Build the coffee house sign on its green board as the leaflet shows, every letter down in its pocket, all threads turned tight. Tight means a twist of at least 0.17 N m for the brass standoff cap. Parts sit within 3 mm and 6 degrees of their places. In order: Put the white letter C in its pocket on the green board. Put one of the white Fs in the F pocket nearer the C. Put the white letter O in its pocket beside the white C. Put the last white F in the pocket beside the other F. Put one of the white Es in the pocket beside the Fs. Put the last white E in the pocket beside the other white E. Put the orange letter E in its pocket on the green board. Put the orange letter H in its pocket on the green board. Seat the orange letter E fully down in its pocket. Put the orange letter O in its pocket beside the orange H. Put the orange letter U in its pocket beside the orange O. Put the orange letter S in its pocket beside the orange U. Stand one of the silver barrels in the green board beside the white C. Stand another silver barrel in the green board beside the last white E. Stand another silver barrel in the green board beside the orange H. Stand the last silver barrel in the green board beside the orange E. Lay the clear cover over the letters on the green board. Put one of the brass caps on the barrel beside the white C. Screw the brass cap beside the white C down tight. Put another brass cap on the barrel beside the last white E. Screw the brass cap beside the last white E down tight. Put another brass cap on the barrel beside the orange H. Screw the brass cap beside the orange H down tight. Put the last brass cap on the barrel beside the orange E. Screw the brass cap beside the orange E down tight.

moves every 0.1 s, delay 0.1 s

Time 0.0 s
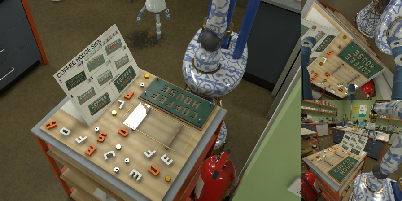C551 R508718539500600500594500467142t500418647i571541647m429541647e585671563

hold
B501496494
B502485479
B504471462
B505462450
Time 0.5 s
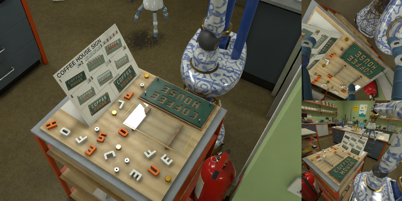C551 R503718543500600500593501463142t500418647i571541647m429541647e582671564

B505459444
B505461447
B504470459
B503483477
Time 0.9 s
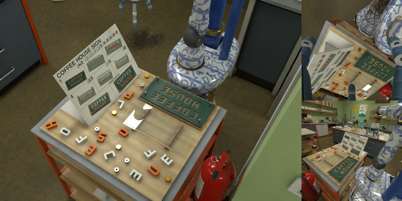C551 R483718561500600500586500449142t500418647i571541647m429541647e565671569

hold
hold
hold
hold
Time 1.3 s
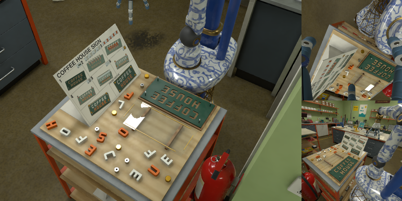C551 R481718564500600500585500447142t500418647i571541647m429541647e561671570

hold
R500500498500501500500
R499504491500506501500t500506500i495497500m505497500
R497508481499512501500t500512500i490494500m510494500
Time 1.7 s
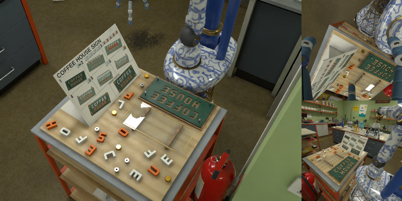C551 R481718563500600500584500445142t500418647i571541647m429541647e561671570

R495513468498519502500t500511500i490494500m510494500
R493518457498526503500t500509499i491495499m509495499
R493521450497531504500t500506500i491495500m509495500
R492523446496534504500t500505500i490495500m510495500
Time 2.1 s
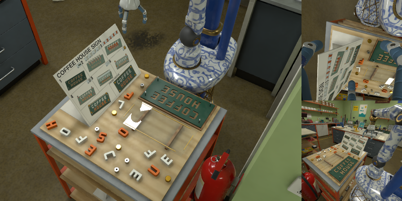C551 R478725547496600499562502421118t500432647i558533647m442533647e560671569

R492523445495534504500t500506500i490494500m510494500
R492524443495535503500t500507500i490494500m510494500
R491523444494535503500t500508500i490494500m510494500
R491523444493534503500t500508500i490494500m510494500
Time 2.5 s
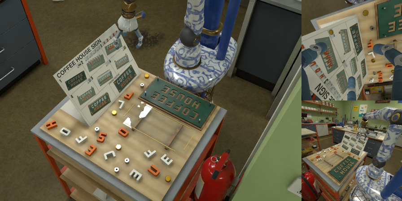C551 R475735523490599497514498401095t500440647i546526647m454526647e555670563

R492523444492534504500t500508500i490494500m510494500
R492523444492534503500t500508500i490494500m510494500
R491523444491534503500t500508500i489494500m511494500
R491524444491533503500t500511500i489494500m511494500
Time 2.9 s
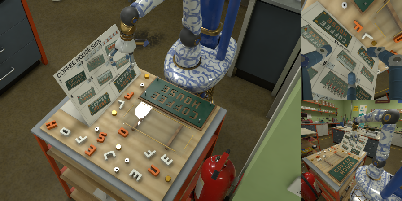C551 R471746498483598494463488408070t500450647i534519647m466520647e546671554

R491523444490533502500t500512500i489494500m511494500
R491523444489534502500t500512500i489494500m511494500
R491523444489533502500t500512500i490494500m510494500
R491523444489533502500t500512500i495497500m505497500
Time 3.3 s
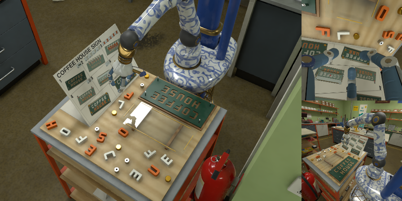C551 R467756474477597491424476440040t500465647i521512647m479512647e536675541

R491524444488533502500t500513500i497498500m503498500
R491524444487533501500t500503499i495497498m505497498
R491523444487532501500t500510496i484491492m516491492
R490523444487532501500t500505500i499500500m500500499
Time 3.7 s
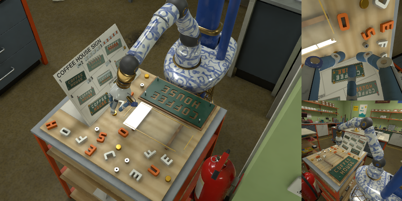C551 R464767449471595488405470488023t500476646i515509646m485509646e530684522

R490523443486533501500t500507498i494497497m506496497
R490523445486532501500t500497502i508504504m492504504
R491522449486529501500t500499501i506503502
R492521454487525501500
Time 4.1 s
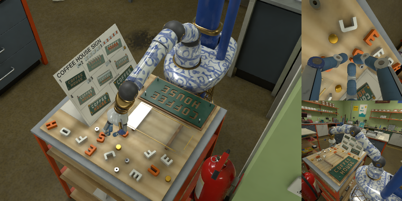C551 R460777425465593486412473539015t500481646i512507645m488507645e527701503

R494519467491518501500
R496515480494510501500m499501500
R498508491496504501500
hold
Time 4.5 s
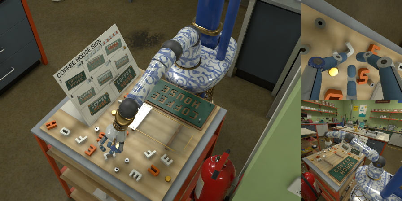C551 R459784413462591484424479562021t500481646i516509646m484509647e525717492

hold
hold
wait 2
R499499501
R498499501
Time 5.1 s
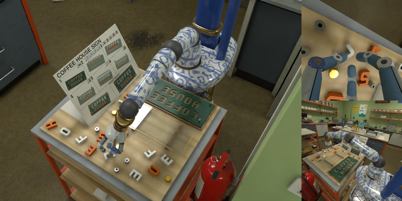C551 R459785412461591483424479562022t500481646i516509646m484509646e525717492

hold
hold
hold
R499508500
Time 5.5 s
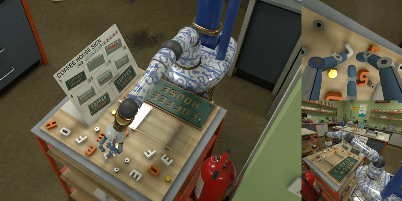C551 R458784413461591483424479562022t500481646i516509646m484509646e525717492

R497516499500501500500
R498517499
R499513500
R500507501
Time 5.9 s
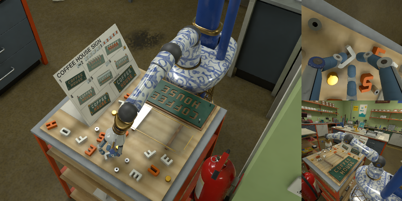C551 R457790412461591484425479563022t500481646i516509646m484509646e524720491

hold
hold
hold
Rt500507500m506497500
hold
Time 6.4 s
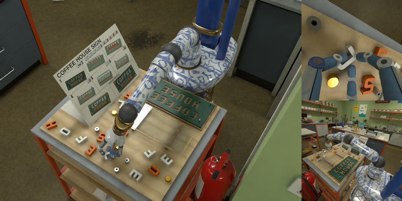C551 R457792413461591484425479563021t500481646i516509646m484509646e524720491

Rm505497500
hold
Rt500502500m503498499
Rt500503500m504497499
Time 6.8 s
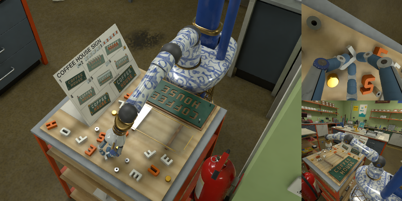C551 R457791413461591484425479563014t500487647i516509646m489507647e524720491

Rt500504499m505496498
Rt500505499m505495498
Rt500505498m505494497
Rm505493497
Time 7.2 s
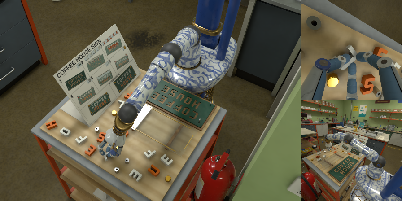C551 R457791413461591484425479563012t500488647i516509646m490507647e524720491

hold
hold
R502490500
R507481501500499500500
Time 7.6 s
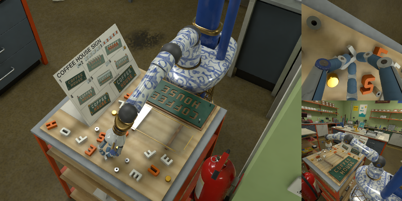C551 R457791413461591484425479563012t500488647i516509646m490507647e524720491

R523481505500497500500
R540488509501496500500
R549496510501496500500
R546504510501496500500
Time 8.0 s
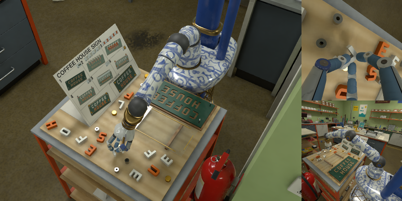C551 R470784415461590482422479559012t500488647i516509646m490507647e532710494

R531512506501497500500
R514515503
R504512501
R501504501500500499500
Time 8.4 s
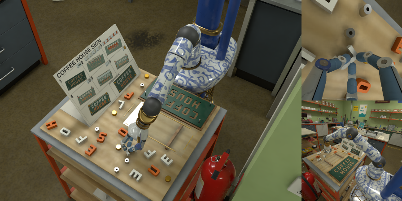C551 R481790417462590481420478556012t500488647i516509646m490506647e541703496

hold
hold
hold
R500502500499500500500
R500504500
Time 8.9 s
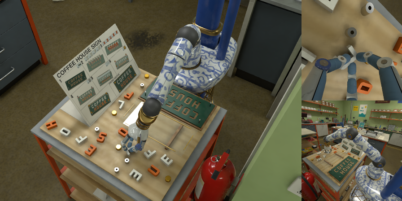C551 R481790417462591481420479556012t500488647i516509646m490506647e540703496

R499504500499500499500
R499504501
R500502501
R500499500
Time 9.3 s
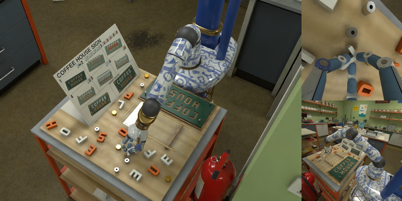C551 R481792417463591480420480556012t500488647i516509646m490506647e540703496

Rt500500499m499499499
Rt500500498m499499498
R500500500m499498497
Rt500502498m500497497
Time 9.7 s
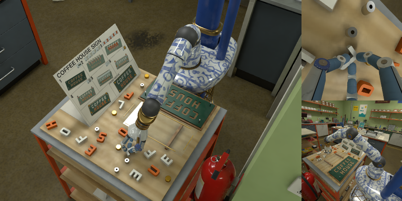C551 R481791418463591480420480556014t500487647i516509646m489507647e540703496

Rm502496498
Rm502498499
Rt500501500m501500500
R499499500t500499500i501500500m500501500
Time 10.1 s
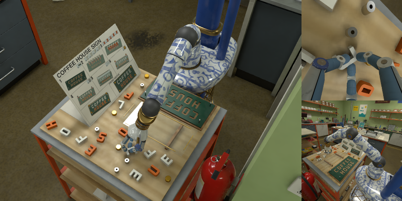C551 R481792418463591480420480556014t500487646i516509646m488506645e540703496

R498499500t500498500i502501500m498501500
R498499500t500498500i501501500
Ri499500500
Rt500497500i498499500m498501500
